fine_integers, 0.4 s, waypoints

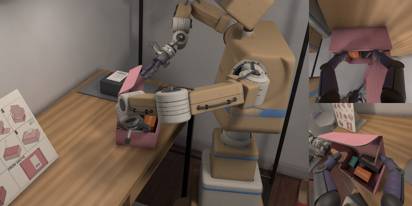R 418 -69 218, 61 59 -54, 39 -81 -44, 97, tips 0 -57 146, 0 56 147. L 417 130 87, -2 -68 -73, 100 -4 1, 61, tips 0 39 146, 0 -38 146. Base. Camera 237 1336 897, 8 -87 -49, -99 -11 3
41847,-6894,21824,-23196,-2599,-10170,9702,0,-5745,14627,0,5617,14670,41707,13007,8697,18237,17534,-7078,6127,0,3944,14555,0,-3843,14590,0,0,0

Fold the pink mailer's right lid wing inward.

41668,-8748,23048,-19483,-3018,-7751,8172,0,-5747,14625,0,5061,14719,41363,13600,8389,16193,16757,-6574,6268,0,3884,14629,0,-4044,14711,2,-1,3
